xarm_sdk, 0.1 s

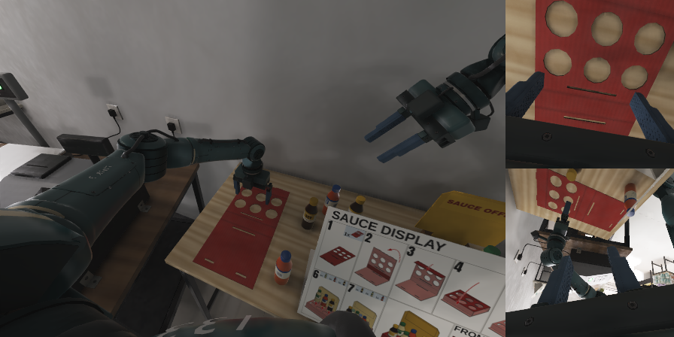R 522 -70 401, -10 58 -81, -82 -51 -27, 45. L 574 231 76, 1 0 -100, -3 -100 0, 110. Base. Camera 108 33 626, 71 30 -64, 39 -92 0
right.set_servo_cartesian([521.9, -69.8, 400.9, -161.8, 31.6, -48.6])
right.set_gripper_position(344)
left.set_servo_cartesian([574.1, 230.8, 76.0, -179.7, -0.5, -1.7])
left.set_gripper_position(850)
base.move(0.0, 0.0, 0.0)

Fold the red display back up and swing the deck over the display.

right.set_servo_cartesian([534.8, -48.7, 383.8, -168.3, 45.7, -65.0])
left.set_servo_cartesian([581.0, 214.2, 50.0, -179.7, -0.8, -1.7])
